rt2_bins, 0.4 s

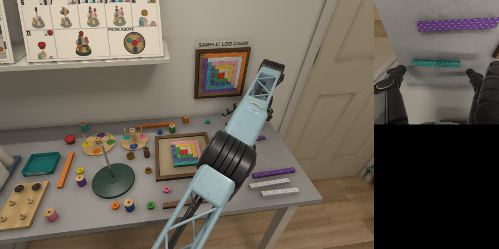R 964 -261 51, 20 8 -98, -36 93 0, 148, tips 0 -87 176, 30 122 159, 0 85 178, -30 124 157. Camera 92 -165 679, 75 19 -63, 25 -97 1

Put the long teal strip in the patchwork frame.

0 128 128 121 128 128 129 7 128 128 128 128 128 128 128 128 128 128 128 128
